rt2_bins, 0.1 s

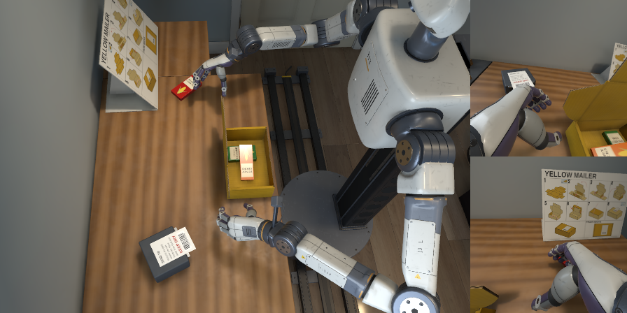R 527 -256 122, 15 50 -86, 91 -40 -7, 90, tips 15 -6 124, 21 99 126, 4 99 125, -13 100 122, -26 93 108. L 478 196 126, 12 -73 -67, -99 -17 0, 56, tips 15 -11 124, 21 -82 125, 4 -82 126, -12 -82 121, -28 -84 109. Camera 568 620 1256, -8 -47 -88, -100 8 5

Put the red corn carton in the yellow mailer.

0 139 117 125 114 137 113 17 128 128 128 128 128 128 128 128 128 128 128 128 127 129 128 128 128 128 128 128 128 105 128 128 128 128 128 128 128 128 128 128 128 128 128 128 128
